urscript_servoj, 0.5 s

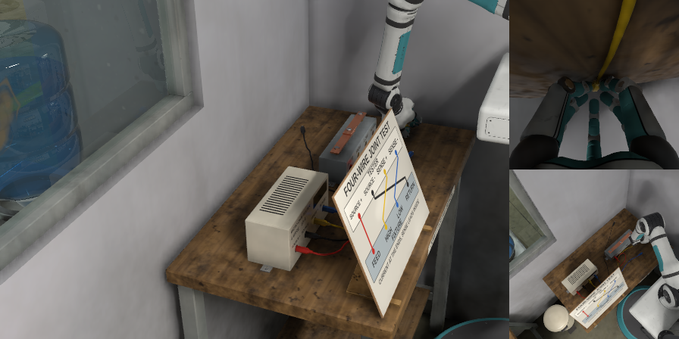R joints 25 70 100 84 -44 -43, 451 -371 23, -10 -71 -69, 38 -67 64, 20, tips 0 -17 146, 22 -3 148, 11 15 147, -11 16 147, -18 -6 147. Torso joints 835. Base. Camera -12 1611 1069, 38 -77 -51, -91 -42 -5
servoj([0.4327, 1.2152, 1.7406, 1.4608, -0.7666, -0.7419])
rq_move(222)
set_thumb([0.000, -0.017, 0.146])
set_index([0.022, -0.003, 0.148])
set_middle([0.011, 0.015, 0.147])
set_ring([-0.011, 0.016, 0.147])
set_little([-0.018, -0.006, 0.147])
set_torso([0.835])
set_base([0.000, 0.000, 0.0000])

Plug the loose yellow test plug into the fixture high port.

servoj([0.4215, 1.2348, 1.7249, 1.4711, -0.7767, -0.7357])
rq_move(255)
set_thumb([0.000, 0.002, 0.139])
set_index([-0.007, 0.002, 0.134])
set_middle([-0.005, -0.008, 0.134])
set_ring([0.004, -0.006, 0.134])
set_little([0.008, 0.002, 0.134])
set_base([0.000, 0.000, -0.0001])
